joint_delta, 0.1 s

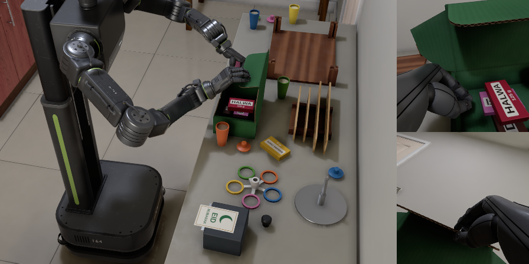R joints 71 43 -99 110 -59 -61 131, 587 -55 210, 86 44 -25, 27 0 96, 2, tips 12 34 105, 18 46 105, 4 52 107, -11 54 104, -24 51 94. L joints 50 41 -57 111 38 -61 83, 559 73 101, 10 -57 -82, -99 -17 0, 0, tips 12 -35 103, 18 -42 105, 3 -42 105, -10 -41 102, -23 -44 92. Torso joints 711. Base. Camera 664 -1465 1257, -12 72 -68, 99 16 0

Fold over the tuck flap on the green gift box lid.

R509500495507539503500498t500499500i500501500m500501500r501500500l500501500 L500500500499501501499500t501496499i500501499m500500500r500499501l500500500 B500500500
